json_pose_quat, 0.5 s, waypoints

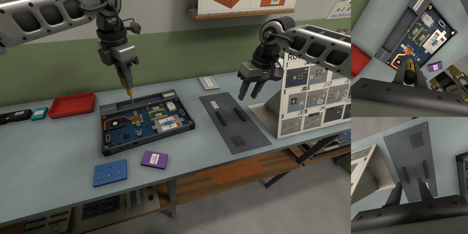R 533 -276 977, 0 0 -100, -17 98 0, 40. L 521 141 1047, 1 -1 -100, -70 -72 0, 21. Base. Camera 120 -2 1306, 69 -2 -72, -3 -100 0
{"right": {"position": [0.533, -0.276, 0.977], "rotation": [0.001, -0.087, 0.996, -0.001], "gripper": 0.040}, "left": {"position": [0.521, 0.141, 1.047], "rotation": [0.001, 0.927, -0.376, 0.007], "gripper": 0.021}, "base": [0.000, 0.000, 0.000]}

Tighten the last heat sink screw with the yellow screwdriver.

{"left": {"position": [0.538, 0.146, 1.047], "rotation": [-0.006, 0.985, 0.174, 0.006], "gripper": 0.000}}
